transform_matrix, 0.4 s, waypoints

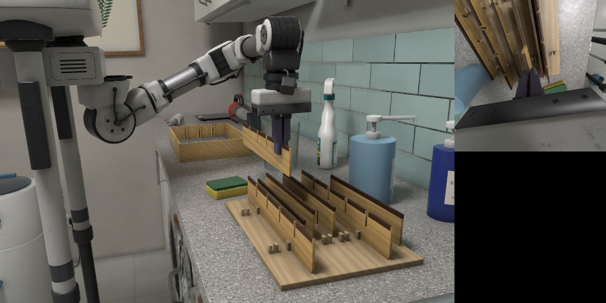R 585 -278 1067, 1 0 -100, -100 2 -1, 3. Base. Camera 290 -968 1248, 24 94 -24, 97 -26 -3
matrix: -0.023 -1.000 0.008 0.585 -1.000 0.023 0.001 -0.278 -0.001 -0.008 -1.000 1.067; gripper: 0.003
base: 0.000 0.000 0.000

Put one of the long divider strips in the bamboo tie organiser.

matrix: -0.013 -1.000 -0.003 0.566 -1.000 0.013 0.004 -0.127 -0.004 0.003 -1.000 1.068; gripper: 0.000
